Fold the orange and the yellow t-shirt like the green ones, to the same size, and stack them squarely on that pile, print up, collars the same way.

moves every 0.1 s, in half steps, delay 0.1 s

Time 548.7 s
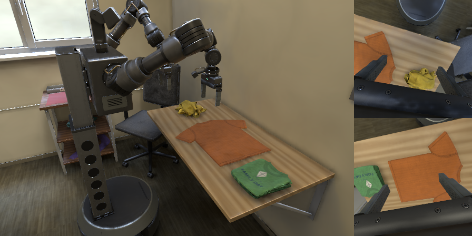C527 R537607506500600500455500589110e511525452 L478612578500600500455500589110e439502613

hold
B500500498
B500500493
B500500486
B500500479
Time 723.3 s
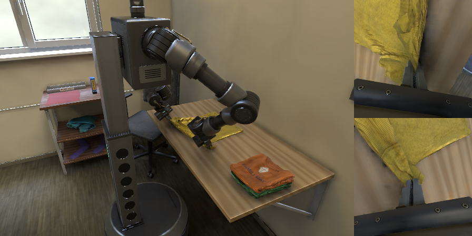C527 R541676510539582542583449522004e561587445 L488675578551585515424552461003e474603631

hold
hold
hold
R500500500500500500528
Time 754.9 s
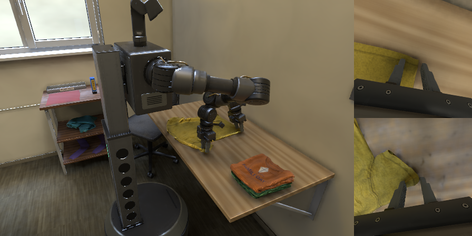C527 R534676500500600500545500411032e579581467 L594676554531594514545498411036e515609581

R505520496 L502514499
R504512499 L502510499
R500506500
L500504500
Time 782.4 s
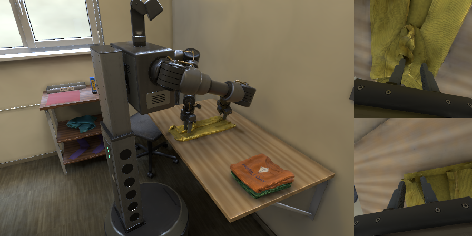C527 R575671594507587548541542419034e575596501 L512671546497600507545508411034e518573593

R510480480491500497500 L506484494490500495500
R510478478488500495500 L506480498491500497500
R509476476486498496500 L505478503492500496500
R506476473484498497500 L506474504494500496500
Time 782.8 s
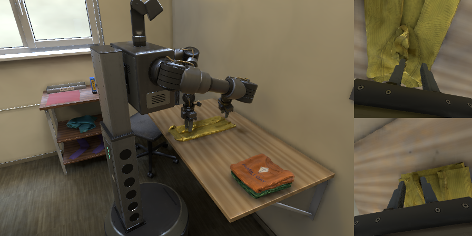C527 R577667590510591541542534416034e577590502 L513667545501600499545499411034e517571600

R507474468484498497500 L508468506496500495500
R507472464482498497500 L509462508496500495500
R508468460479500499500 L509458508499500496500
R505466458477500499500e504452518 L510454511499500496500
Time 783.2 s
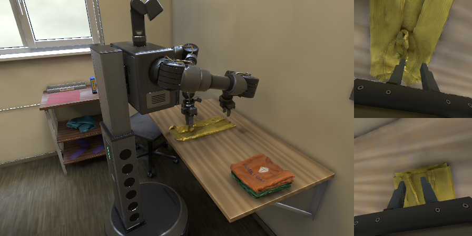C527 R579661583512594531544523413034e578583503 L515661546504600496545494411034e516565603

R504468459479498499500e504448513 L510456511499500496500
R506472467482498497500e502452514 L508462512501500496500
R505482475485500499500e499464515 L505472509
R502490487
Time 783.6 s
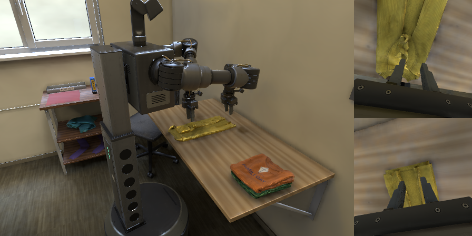C527 R580656576513597519545511411034e579575505 L517653548507600496544493411034e516559606

L501496502
R499500498 L500500500
hold
hold
B500500493
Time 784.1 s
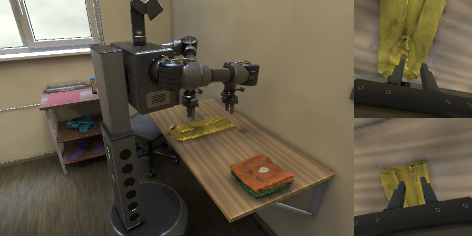C527 R580654574513598515545508411034e579573506 L517651548507600496544493411034e515557606

B500500481
B500500471
R503500495 B500500473
R501500497 B500500485
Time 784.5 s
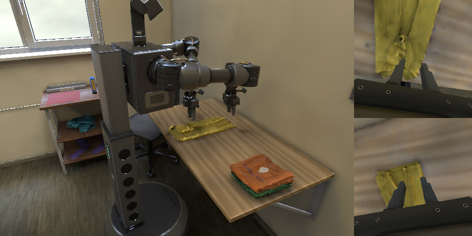C527 R583654566514598514539508408034e578573497 L519651544507600496539493408034e521557601

hold
hold
hold
hold
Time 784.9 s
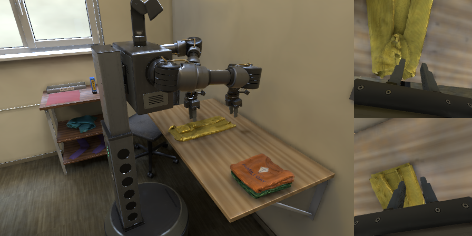C527 R584654564514598514538508408034e578573496 L519651543507600496537493408034e522557600

hold
hold
hold
hold
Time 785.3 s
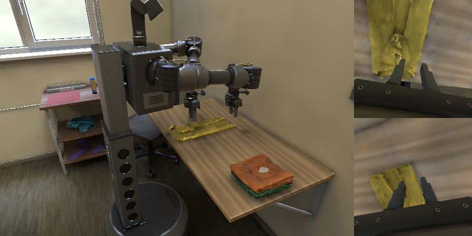C527 R584654564514598514538508408034e578573496 L519651543507600496538494408034e522557600

hold
hold
L496502506500500500466
L492504515501498502500
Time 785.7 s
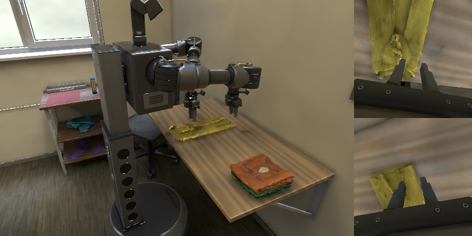C527 R584654564514598514538508408034e578573496 L519651543507600496538493408034e522558601

L487506525501496504500
L483508531503496503500
L480512536504494505500
L479516538504494505500
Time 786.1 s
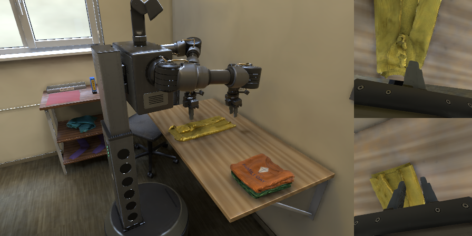C527 R584654564514598514538508408034e578573496 L516653548505600497540496408000e521559605

L478518536502494506500
L480520536502496506500
L481520531501496504500
L484522528503496503500
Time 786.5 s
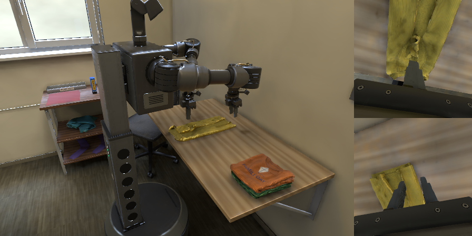C527 R584654564514598514538508408034e578573496 L513656555501600499543498410000e520561610

L486524523
L489524518
L490528516
L492532513
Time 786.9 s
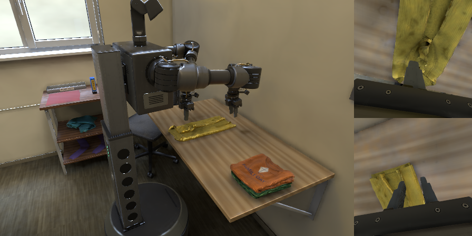C527 R584654564514598514538508408034e578573496 L510661560500600500545500411000e518567614

L493536511
L493538511
L494536508
L496532506
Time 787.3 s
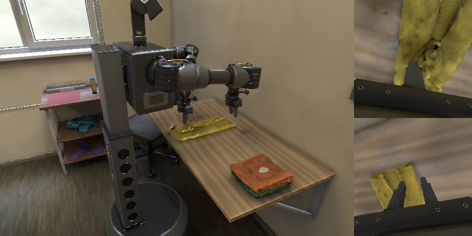C527 R584654564514598514538508408034e578573496 L508669562500600500545500411000e517574616

L499528503
L501522496
L505516490
L508512485e505506484
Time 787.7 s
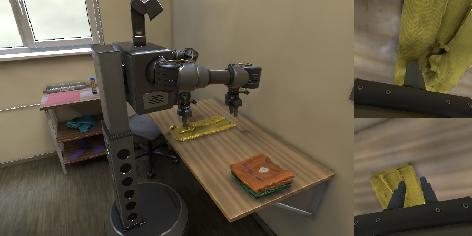C527 R584654564514598514538508408034e578573496 L508674563500600500545500411000e516577616

L507508483e507502481
L508504480e507500483
L508500480
L508500479
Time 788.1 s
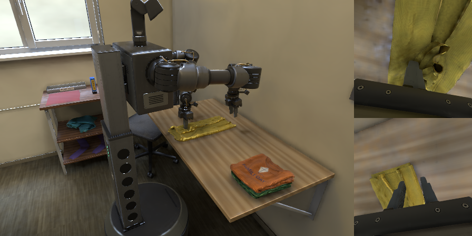C527 R584654564514598514538508408034e578573496 L509676559500600500545500411000e518578612

L510500478
L510500478
L510498480
L508498480
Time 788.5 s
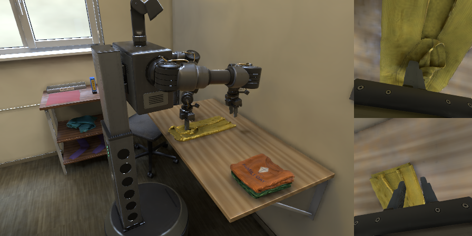C527 R584654564514598514538508408034e578573496 L511676555500600500545500411000e519579608

L508500479497500499500
L510500478
L510500478497500499500
L510498478497500499500
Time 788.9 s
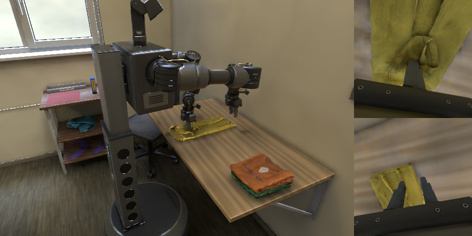C527 R584654564514598514538508408034e578573496 L513676551500600499545499411000e520579605

L510498478497500499500
L510498478496500499500
L507500477495500497500
L509500476495500497500
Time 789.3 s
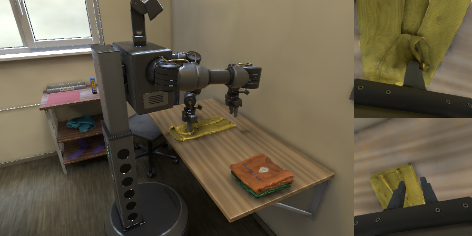C527 R584654564514598514538508408034e578573496 L515675546501600497545497411000e520579602

L509498476495500497500
L509498476492500496500
L509498476492500496500
L508496480493500498500
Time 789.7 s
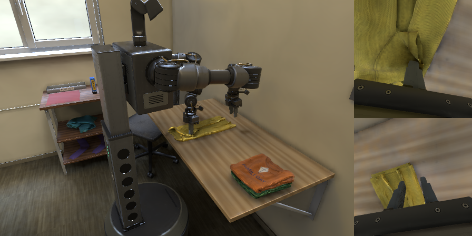C527 R584654564514598514538508408034e578573496 L517675541504600492545492411000e520581601

L509490482495500497500
L507484483495500497500
L506476486495500497500
L502472493
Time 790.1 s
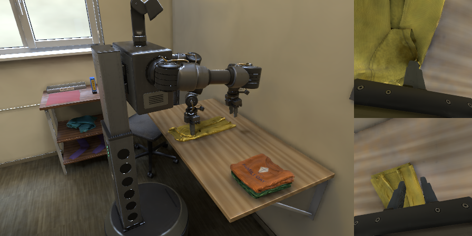C527 R584654564514598514538508408034e578573496 L519673538505599489545488411000e521580600

L501470502
L502468506499500498500e503470503
L501466510501500497500e504462507
L500464515504500499500
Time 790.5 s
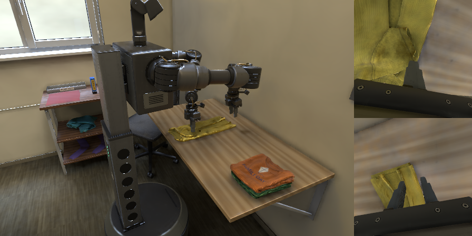C527 R584654564514598514538508408034e578573496 L520667537506599488545486412000e521575601

L497466518504500499500
L498468520504500499500
L499476517504498499500
L500482513504500499500
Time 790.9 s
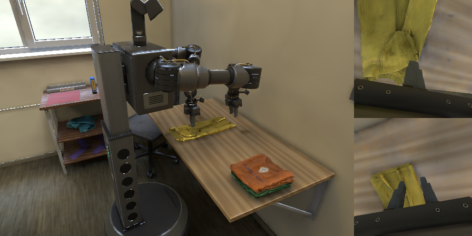C527 R584654564514598514538508408034e578573496 L519660540507599490544488411000e521568603

L498492507
hold
hold
hold
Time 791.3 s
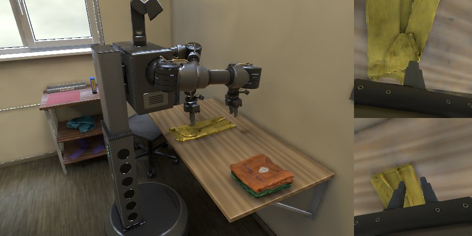C527 R584654564514598514538508408034e578573496 L519658542508599492544489411000e521566603

R500500500501504502504 L502496508500504500538
R502500499501508502500e501488502 L506494517500508500500
R504500499501514504500e501478504 L510490530499514498500
R504500501500518506500 L513488540499520498500
R504498501501524508500e499482509 L517486551499526496500
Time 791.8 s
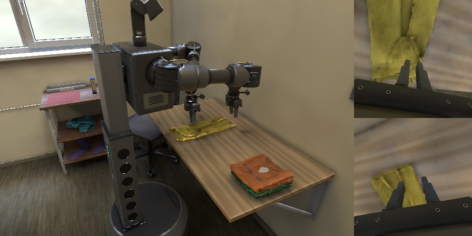C527 R585654564513598514531509405038e578570497 L521657547508599491538489408029e520564610

R506500500501526508500 L520486556499528496500
R506500500501528508500 L522486560497530497500
R506502500501528508500 L523488558497532497500
R506502500501530508500 L527490557499532496500
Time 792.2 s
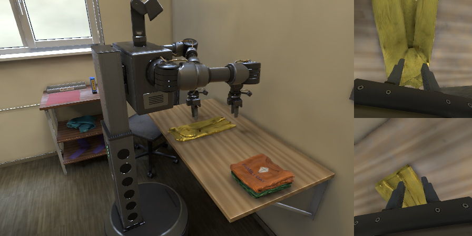C527 R586655564510599512515510402038e577569498 L524654556508599488521487403038e516562620

R504502501501530508500e497496505 L526492555501532496500
R504502501501528508500e498486513 L529492552501530496500
R504502501501528508500 L528494548499530496500
R505502503499528509500 L532496546499530496500
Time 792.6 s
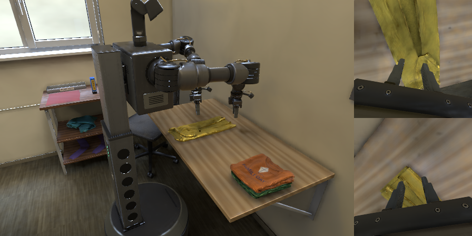C527 R587655564506599510494511401038e577569499 L529652568508599486498486401038e510559631

R504502501499528509500e497500511 L532498542501532496500
R505502503498528507500e494488513 L535498537501532496500
R503502501500530506500 L537500536501530496500
R501502504498530507500 L539500536501532496500
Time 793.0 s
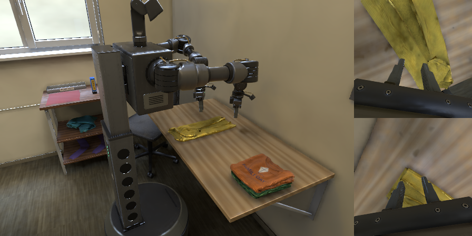C527 R588656564502600509474509404038e576568501 L536652577507598484476486404038e506558637

R501508504498532507500e494502514 L541506535503534495500
R502506508497532505500e494496521 L545506536503534495500
R502506508497532505500e494500521 L545510534501534496500
R499508509498534507500e492506520 L546510533501536496500
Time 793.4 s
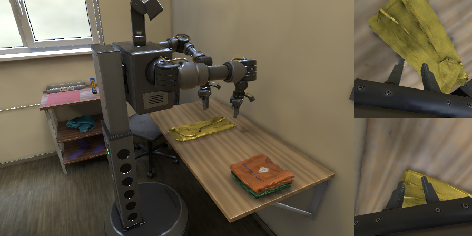C527 R588657565500600507452506412038e575568504 L544653584506598484454488412038e505557638

R499510509497534505500 L546512533503536495500
R499512509496532506500 L546516533503534495500
R499512511496530506500e486508528 L544520532501534496500
R498512513497530505500e486502523 L543520530501532496500
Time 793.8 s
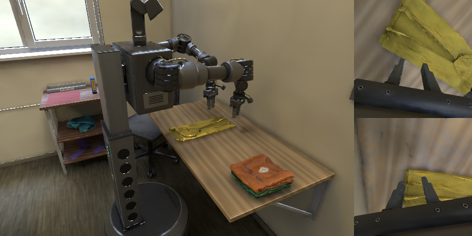C527 R588659567497600505433502426038e573570509 L554655591505598483434491426038e507557636

R497514511497528503500 L542518526501530496500
R497514509497524503500 L539518523501526497500
R498516507495520504500 L536520520499522498500
R499516509495518504500 L533522517499518498500
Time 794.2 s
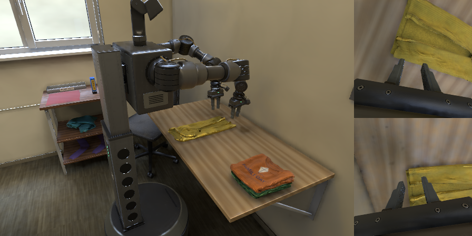C527 R588662570494600504419498442038e569572515 L563660597503598482418492443038e511560629

R498516507497516503500 L528522516500516500500
R498520507497512503500 L525524513500514500500
R499522504497510503500 L524526509500510500500
R499522504497508503500 L519528507498508501500
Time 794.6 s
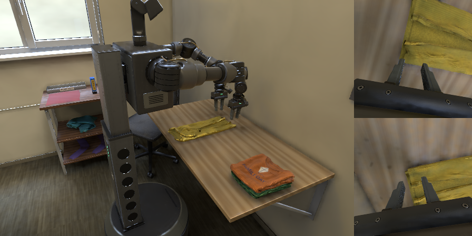C527 R587665571492600502414494450038e566575519 L569664600501598482413492452038e514564625

R499520504496506501500 L514524506498506501500
R497516503498504501500 L509518503500504500500e505526484
R499510503 L507512502500502500500
R500504500500502500500
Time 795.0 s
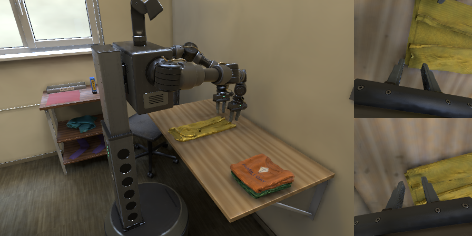C527 R587670572491600500411492454038e561579524 L572669601500598481411491456038e516570619

hold
hold
hold
L492494496501500502540
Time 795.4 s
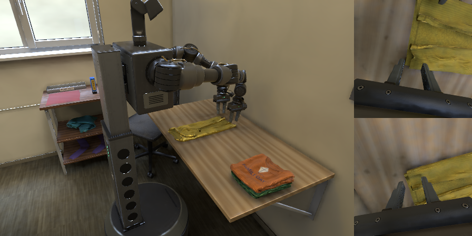C527 R587670572491600500411492455038e561579525 L572670601500598480410491456038e516571619

L484488490503500501500
L475480483
L465474476504500499500
L455468470504500499500
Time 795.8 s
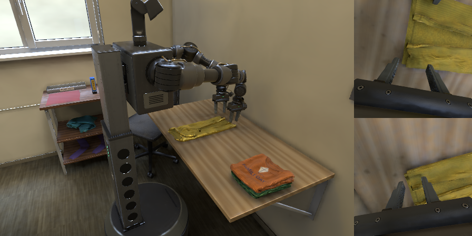C527 R587670572491600500411492455038e561579525 L570668599499598482410491456068e515568621

L447470465504500499500
L444478463504500499500
L440488463504500499500
L435494460504500499500
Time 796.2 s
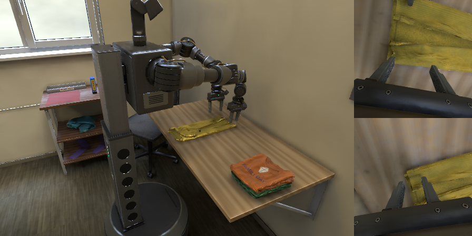C527 R587670572491600500411492455038e561579525 L559662593501599485410494456078e512561628

L430498458506500500500
L424500453506500500500
L419500452506500500500
L417502451506500500500
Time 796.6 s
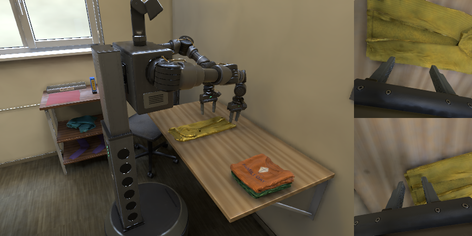C527 R587670572491600500411492455038e561579525 L546661584502599489410496456078e510560631

L417500451506500500500
L419500452506500500500e515496474
L425500457504500501500
L431502461504500501500
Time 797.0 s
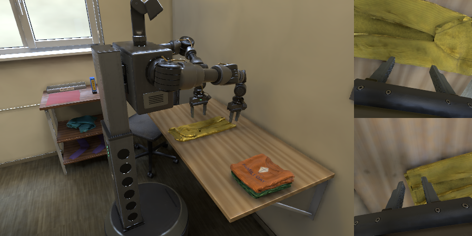C527 R587670572491600500411492455038e561579525 L527661573502600494411499455078e513560627

L433504463505500503500
L436512466505500503500
L439520467505500503500
L444528470505500503500
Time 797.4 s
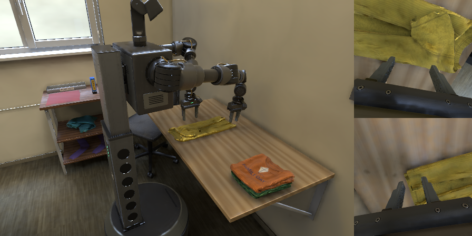C527 R587670572491600500411492455038e561579525 L515663566502600496411500455078e515562621

L449532472505500503500
L464534480503500503500
L477532488
L488532495
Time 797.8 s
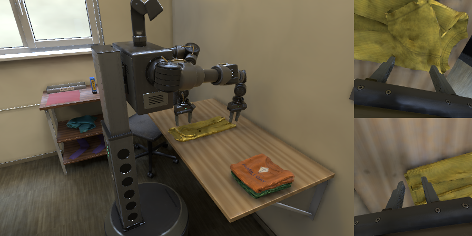C527 R587670572491600500411492455038e561579525 L505669561500600500411500455078e519569612

L496530499502500499500
L497526499
L499524498
L500518500
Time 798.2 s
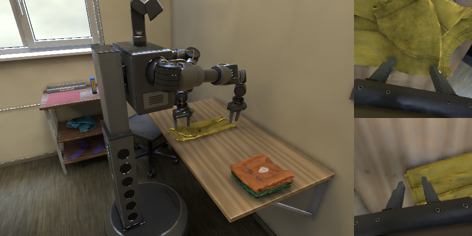C527 R587670572491600500411492455038e561579525 L504675560500600501411500455078e519575610

L501512502
L499506503
L497504505
L496502508
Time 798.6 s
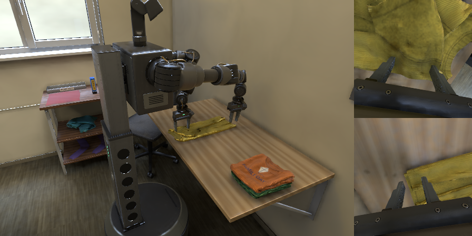C527 R587670572491600500411492455038e561579525 L504678560500600500411500455078e518578611

L493500511
L494500513e497496511
L494502514e498494513
L494502513
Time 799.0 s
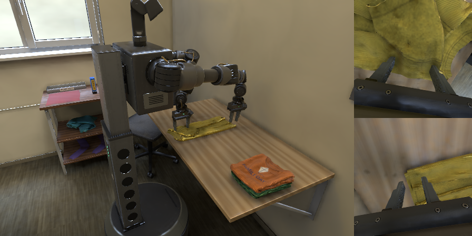C527 R587670572491600500411492455038e561579525 L503678562500600500411500455078e518577613

L494500513
L494500513
L494502513
L494502508
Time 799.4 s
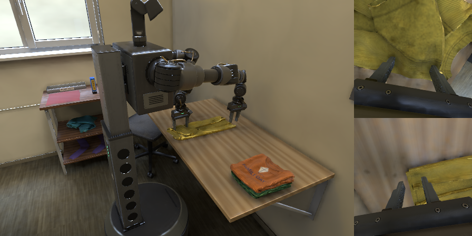C527 R587670572491600500411492455038e561579525 L501678565500600501411500455078e517577615

L496500506
L497498505
L499494503
L500488500
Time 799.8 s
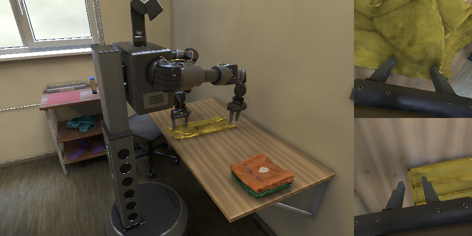C527 R587670572491600500411492455038e561579525 L501678566500600501411500455078e517577616

L500482500
L500476500
L498472501
L502468506497500499500
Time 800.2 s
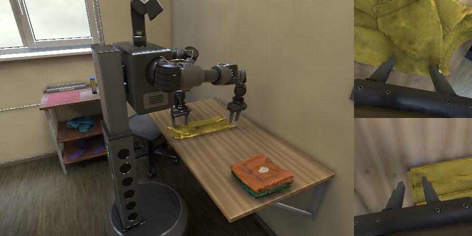C527 R587670572491600500411492455038e561579525 L501673566500600500411500455078e517573616

L506464511496500499500
L511458520493500498500
L514456525493500498500
L514462525492500496500
